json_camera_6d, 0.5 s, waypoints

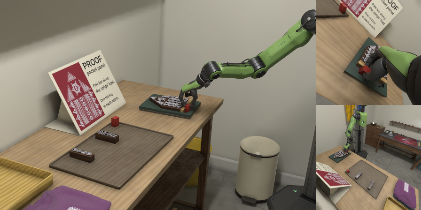R 148 -2 2103, 0 87 49, -94 -17 31, 18, tips 15 30 124, 23 63 125, 7 63 125, -10 43 55. Base. Camera 854, 3 -92 -39
{"arm": {"position": [0.148, -0.002, 2.103], "rotation": [-0.352, 0.456, -0.818, -0.936, -0.174, 0.306], "gripper": 0.018, "thumb": [0.015, 0.030, 0.124], "index": [0.023, 0.063, 0.125], "middle": [0.007, 0.063, 0.125], "ring": [-0.010, 0.043, 0.055]}, "base": [0.000, 0.000, 0.000]}

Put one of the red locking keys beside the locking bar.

{"arm": {"position": [0.149, -0.001, 2.105], "rotation": [-0.351, 0.457, -0.817, -0.936, -0.172, 0.306], "gripper": 0.025, "thumb": [0.015, 0.028, 0.124], "index": [0.023, 0.068, 0.125], "middle": [0.007, 0.067, 0.125], "ring": [-0.010, 0.043, 0.056]}, "base": [0.000, 0.000, 0.000]}
